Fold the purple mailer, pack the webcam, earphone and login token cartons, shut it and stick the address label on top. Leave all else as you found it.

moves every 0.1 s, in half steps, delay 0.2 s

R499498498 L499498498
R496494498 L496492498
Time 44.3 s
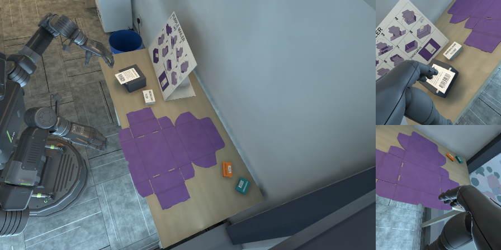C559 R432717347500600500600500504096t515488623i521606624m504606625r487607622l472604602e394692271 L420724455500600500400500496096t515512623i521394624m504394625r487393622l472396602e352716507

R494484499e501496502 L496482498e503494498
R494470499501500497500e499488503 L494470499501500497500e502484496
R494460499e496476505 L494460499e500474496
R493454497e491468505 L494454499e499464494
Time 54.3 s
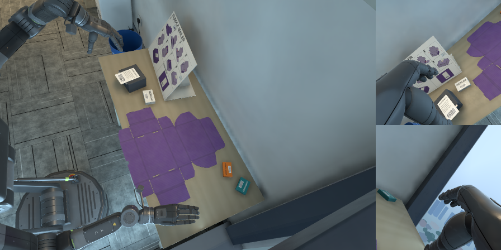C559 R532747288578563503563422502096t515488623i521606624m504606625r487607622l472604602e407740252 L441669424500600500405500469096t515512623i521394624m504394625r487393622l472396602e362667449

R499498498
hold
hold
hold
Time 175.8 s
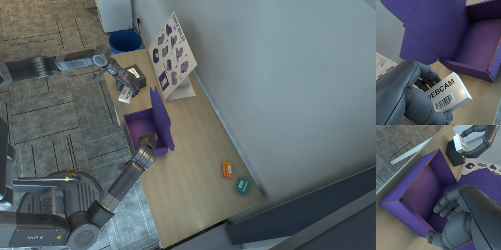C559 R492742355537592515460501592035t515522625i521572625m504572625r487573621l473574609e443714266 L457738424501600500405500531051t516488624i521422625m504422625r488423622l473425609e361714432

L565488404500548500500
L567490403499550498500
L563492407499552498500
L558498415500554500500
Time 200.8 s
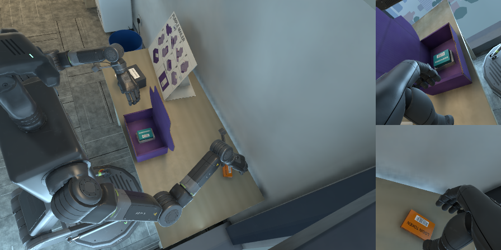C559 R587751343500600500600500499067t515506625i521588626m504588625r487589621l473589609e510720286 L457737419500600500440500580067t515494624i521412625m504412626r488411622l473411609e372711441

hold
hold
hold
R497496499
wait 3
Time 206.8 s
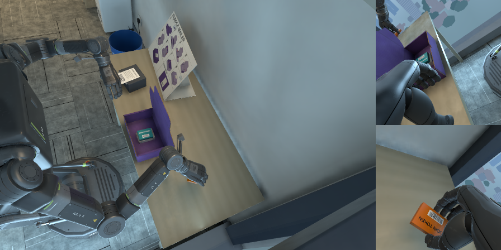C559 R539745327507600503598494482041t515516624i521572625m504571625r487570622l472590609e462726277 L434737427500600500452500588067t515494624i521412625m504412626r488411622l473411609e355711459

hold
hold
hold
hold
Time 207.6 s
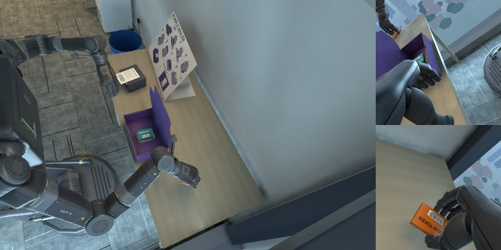C559 R533746326507600503598494479041t515516624i521572625m504571625r487570622l472590609e451726278 L431737428500600500455500589067t515494624i521412625m504412626r488411622l473411609e351711465

hold
R468496508500478500500 L520482495496480498500t500496500i500504500m500505500r500504500l499502500
R434492522498456501500 L537468491492458495500t500495500i500505500l499503500
R417490525498446501500 L545460489491448494500t500495500i500505500m500505500r500504500l499502500
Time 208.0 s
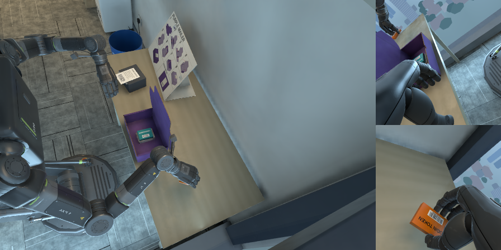C559 R532746326507600503598494480041t515516624i521572625m504571625r487570622l472590609e451726279 L431737428500600500454500589067t515494624i521412625m504412626r488411622l473411609e351711465

R419490524498444501500 L545460489490448492500t500496500i500505500m500505500r500505500l499499499
R420490526499444503500 L546460491490448492500t500496500i500504500l499497498
R419490529499444503500 L548460490490448495500t500496500i500502500m500501500r500504500l499500498
R423490531499444503500 L548460490491448494500t500499500i500501500m500501500l499495498
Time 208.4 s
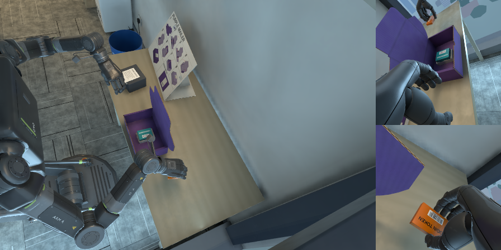C559 R516744331505600503598494519041t515516624i521572625m504571625r487570622l472590609e445728269 L441729426506600494425508566054t515488624i521419625m504419626r488417622l473418611e353713464

R427492531499444503500 L545462489493448493500t500498500i500502500l500500498
R433490536499444503500 L545462489494448490500t500499500i500501500l500500499e543526478
R438490540499444503500 L547462488495448489500t500499500l500503500e553528472
R447490547498446501500 L547462488495448489500t500501500
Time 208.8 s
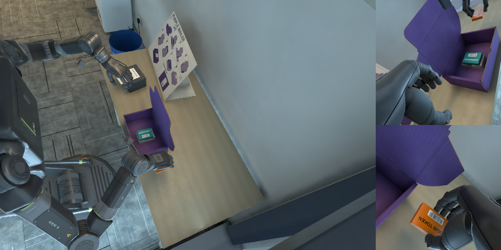C559 R502742337503600504586496551041t515516624i521572625m504571625r487570622l472590609e442726261 L450722424512599492408514537050t515486624i521421625m504421626r488420622l472415609e359716462

R454490554500444500500 L545462489495446489500
R462490564500444500500 L540466489497448488500
R469490568498446501500t498509499i500497500m500498500 L536472490498448489500
R477488573498446501500 L534482491498450489500
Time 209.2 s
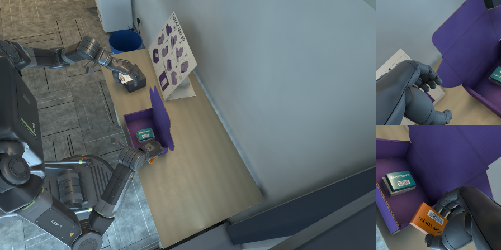C559 R489741349501600503554497584041t515516624i521572625m504571625r487570622l472590609e445724261 L461714422524597495403524495050t515486624i521421625m504421626r488420622l473418609e372721456

R483488579500444500500 L532490492498454489500
R489490577499444498500 L520496495500472493500
R490492572499446498500
R492492564499446498500
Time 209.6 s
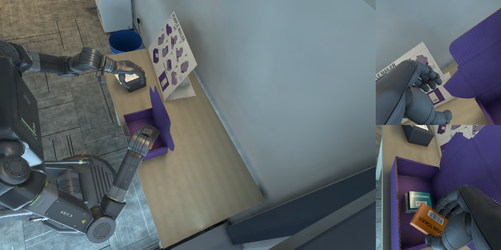C559 R485739364499600502517498599041t515516624i521572626m504572625r487570622l472590609e454722273 L469710420531595503412530463050t515486624i521421625m504421626r488420622l473418609e385724447

R492498556500446500500 L498498501500500500500
R495518553500450500500
R495534545499456498500
R496526528501472497500
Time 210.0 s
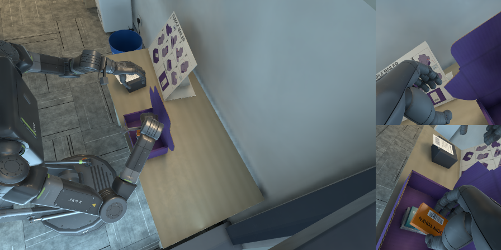C559 R484739378499600500478500597041t515516624i521572626m504572625r487570622l472590609e461718288 L469710420532595504413531462050t515486624i521421625m504421626r488420622l473418609e386725446

hold
hold
R498498497
hold
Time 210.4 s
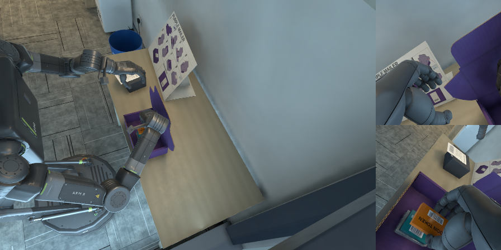C559 R483743383500600500462500592041t515516624i521572626m504572625r487570622l472590609e463716296 L469711420532595504413531462050t515486624i521421625m504421626r488420622l473418609e386725446

hold
R498516501
R498536501t500509499i500496499m500497499
R497546502498500501500
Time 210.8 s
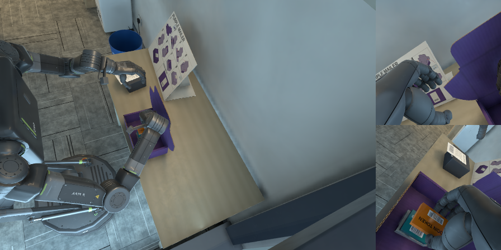C559 R483744383500600500462500592041t515516624i521572626m504572625r487570622l472590609e463716296 L469711420532595504413531462050t515486624i521421625m504421626r488420622l473418609e386725446

R497546502
R497540502
R497532499t500507500i500497500m500498500r500498499
R497518499t500502500i500499500m500499500r500499500
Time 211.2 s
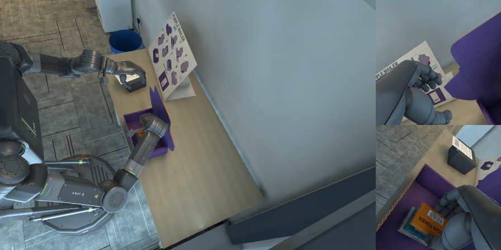C559 R483753383500600499462500592041t515516624i521572625m504571625r487570622l472590609e460719296 L469711420532595504413531462050t515486624i521421625m504421626r488420622l473418609e386725446

R498504497t500499500i500501500m500501500r500501500
Rm500502500r500502500l500501499
Rt500499500i500502500m500503500r500503500l500502499
Rt500498500i500503500m500503500r500503500l500504499
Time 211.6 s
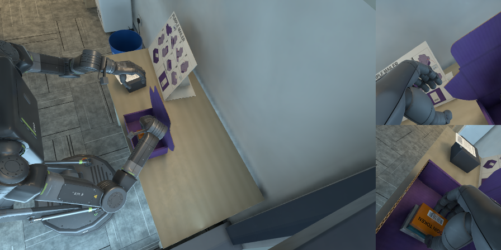C559 R483757383500600500462500592043t515514625i521573626m504572625r487571622l472590609e459720296 L469710420532595504413531462050t515486624i521421625m504421626r488420622l473418609e386724446

Rt500495500i500507500m500507500r500507500l500507497
Rt500495500i500508500m500508500r500510500l499507497
Rt500498500l500503499
Rt500501500i500503500l500498501
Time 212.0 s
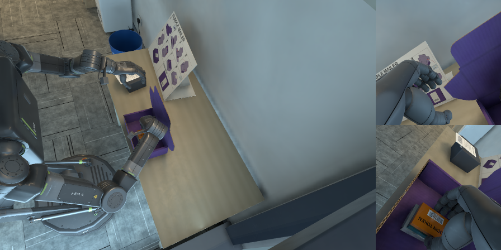C559 R483757383500600500462500592049t515512625i521576626m504576625r487575622l473593608e459720296 L469711420532595504413531462050t515486624i521421625m504421626r488420622l473418609e386725446

R499494498t500499500i500503500m500503500r500504500l500499501
R499478498t500498500i500504500m500504500r500504500
R500464500i500503500r500503500
R497472499t500496500i500504500m500504500r500504500l500502499
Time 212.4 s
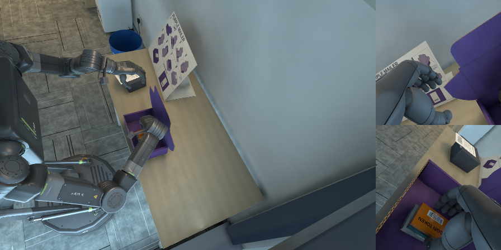C559 R483756383500600500462500592059t515510625i521583626m504583625r487584622l472595607e459720296 L469711420532595504413531462050t515486624i521421625m504421626r488420622l473418609e386725446

Rt500497500l500501499
Rt500495500i500505500m500505500r500505500l500503498
R499500498501500497500t500497500i500503500m500503500r500503500l500502499
R498500497t500494500i500506500m501506500r500505500l499506498
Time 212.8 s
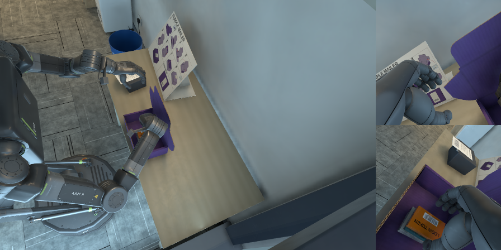C559 R483752383500600500462500592067t515506625i521588626m504588625r487589622l473593608e460719296 L469711420532595504413531462050t515486624i521421625m504421626r488420622l473418609e386725446

R498500497t500497500i500503500m501503500r500503500l499504498
Rt500494500i500506500m500506500r500506500l499506497
R499500498502500499500i500503500m500503500r500503500l500502499
Rt500494500i500505500m500506500r500506500l500503499
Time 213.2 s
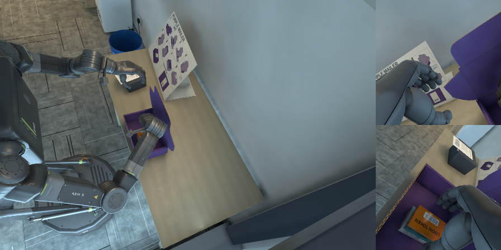C559 R483752383501600500462501592078t515501625i521593626m504593625r487594622l472597606e460719295 L469711420532595504413531462050t515486624i521421625m504421626r488420622l473418609e386725446

R498500497t500497500m500503500r500503500l500501500
R498500497501500497500t500495500i499505500m500506500r500506500l500502499
Rm500504500
R496500498t500495499i500505499m500506500r501505500l500503498
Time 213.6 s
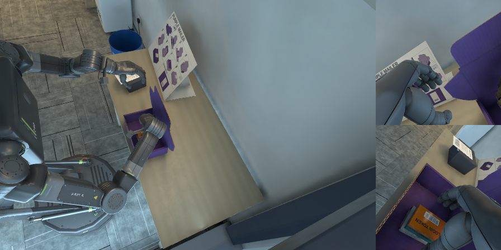C559 R483753383502600501462500592090t515494625i522599626m504599625r487600622l472601604e460720295 L469711420532595504413531462050t515486624i521421625m504421626r488420622l473418609e386725446

hold
R499500498r500502500
hold
hold
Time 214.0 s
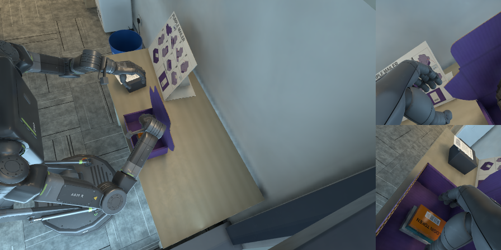C559 R483753383503600501462500592096t515489623i521605625m504605626r488605622l472603603e460720294 L469711420532595504413531462050t515486624i521421625m504421626r488420622l473418609e386725446

hold
R497518499502500499500 L533498520489502505500
R496540498 L571498539475504509500
R496552498501502497500 L593498548467504511500
R499546498 L598502548467504511500
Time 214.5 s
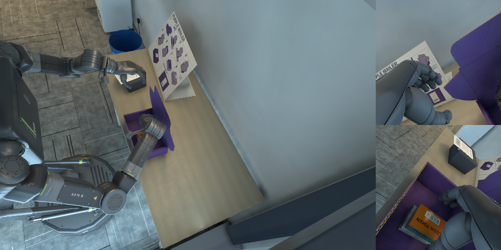C559 R483753383503600501462500592096t515489623i521605625m504606626r487606622l472604602e459720294 L470711420531595503413530462050t515486624i521421625m504421626r488420622l473418609e387724446

R499528498 L593518544470506512500
L580538535472506512500
R497498499 L547566516481504512500
L516584499490504511500
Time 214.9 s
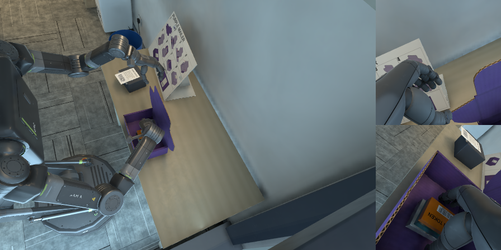C559 R483764383504600501463500593096t515489623i521605625m504606626r487606622l472604602e456723294 L491712430521595478409511460050t515486624i521421625m504421626r488420622l473418609e398718444

L499564494
hold
L499500498
hold
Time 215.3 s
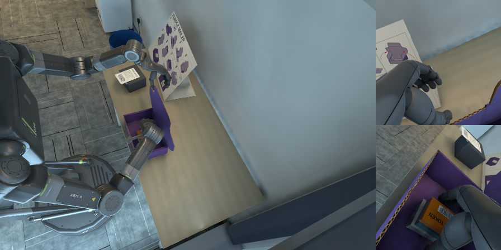C559 R483764383504600501463500593096t515489623i521605625m504606626r487606622l472604602e456724293 L497726432513594469407500462050t515486624i521421625m504421626r488420622l473418609e399720441

hold
R499508498
R500526500501498502500
R497534499
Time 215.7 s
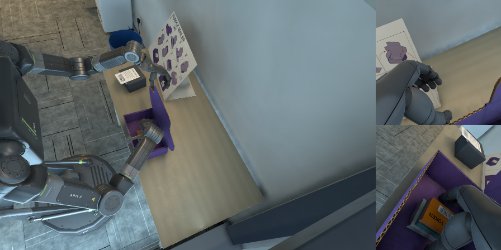C559 R483764383504600501463500593096t515489623i521605625m504606626r487606622l472604602e456723293 L497727431513594469407500462050t515486624i521421625m504421626r488420622l473418609e399720441

R497524499
R498524497
R498524497
R498524497m499502501
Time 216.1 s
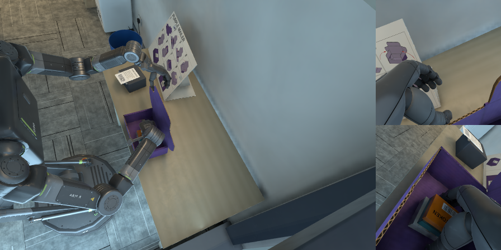C559 R483767383503600504462498592096t515488623i521605625m504604625r487606622l472604602e455724294 L497727431513594469407500462050t515486624i521421625m504421626r488420622l473418609e399720441

R498526497
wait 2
Rm498504502 L480506494498500497500
Rt501503501 L459510487498500492500
Rm498505502 L446510481498500485500
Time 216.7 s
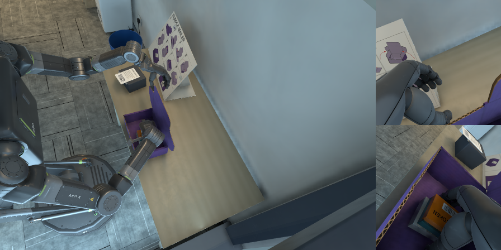C559 R483767383503600505462497592096t515487623i521605625m505604624r487606622l472604602e455725294 L497727431513594469407501462050t515486624i521421625m504421626r488420622l473418609e399720441

R497528495 L446504477496500479500
Rt500503501m497505501 L450504472493502481500
Rm497506500 L459506464489502486500t500501500
L472506458483502492500
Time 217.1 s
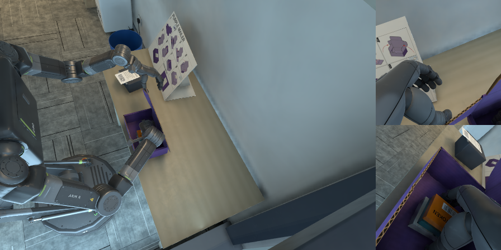C559 R483767383503600505462497592096t515488623i521605625m505604625r487606622l472604602e455725294 L489728428521592468408507462049t515485624i521421625m504421626r488420622l473418609e387728441

Rt501503501 L487504456476504496500t500503500
L503500456468504498500
Rm497507500 L516496457465504500500t502505500
Rt501504501 L528496462462502502500t503505501
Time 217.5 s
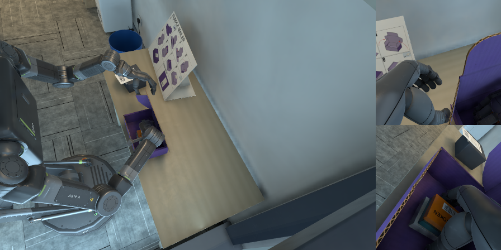C559 R483767383503600505462497592096t515488623i521605625m504604625r487606622l472604602e455725294 L481729419529585457408512462046t513482624i521421625m504421626r488420622l473418609e378733437

L535496469463500501500t503500501i500502500m500502500r500503500l500502500
Rm498507500 L526500482475500501500t502494500l500503500
Rm498508500 L512506493487500498500t503486498i500506499m500503499r500505500l500505500
L505508497493500497500t503476495i500512498m500506498
